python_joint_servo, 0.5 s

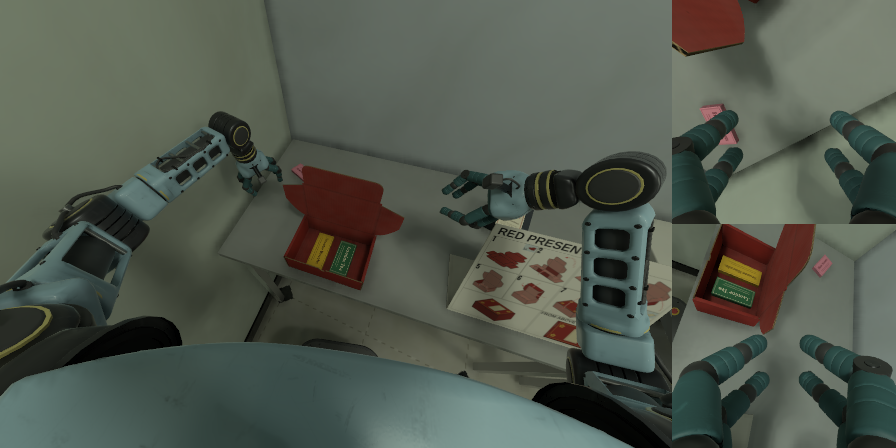R joints 12 36 4 128 70 -97 27, 445 -195 1118, 35 55 -75, 91 0 42, 26, tips 19 -21 131, 19 21 131, -19 21 131, -19 -21 131. L joints 52 44 -54 77 60 -79 -26, 583 308 958, 20 -3 -98, -63 76 -15, 75, tips 19 46 131, 19 -46 131, -19 -46 131, -19 46 131. Torso joints 811. Base. Head 8 58. Camera 122 10 1497, 52 7 -85, 14 -99 0
right.servo_j([0.212, 0.621, 0.078, 2.235, 1.225, -1.690, 0.474])
right.gripper.move(0.026)
right.move_thumb(0.019, -0.021, 0.131)
right.move_index(0.019, 0.021, 0.131)
right.move_middle(-0.019, 0.021, 0.131)
right.move_ring(-0.019, -0.021, 0.131)
left.servo_j([0.908, 0.776, -0.934, 1.336, 1.045, -1.387, -0.458])
left.gripper.move(0.075)
left.move_thumb(0.019, 0.046, 0.131)
left.move_index(0.019, -0.046, 0.131)
left.move_middle(-0.019, -0.046, 0.131)
left.move_ring(-0.019, 0.046, 0.131)
torso.move(0.811)
base.move(0.000, 0.000, 0.000)
head.move(0.141, 1.010)

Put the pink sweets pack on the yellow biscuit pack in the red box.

right.servo_j([0.225, 0.619, 0.065, 2.217, 1.220, -1.687, 0.470])
right.gripper.move(0.027)
right.move_thumb(0.019, -0.021, 0.132)
right.move_middle(-0.019, 0.021, 0.130)
left.servo_j([0.913, 0.763, -0.937, 1.311, 1.042, -1.384, -0.469])
left.gripper.move(0.076)
left.move_thumb(0.019, 0.045, 0.131)
base.move(0.015, 0.003, -0.019)
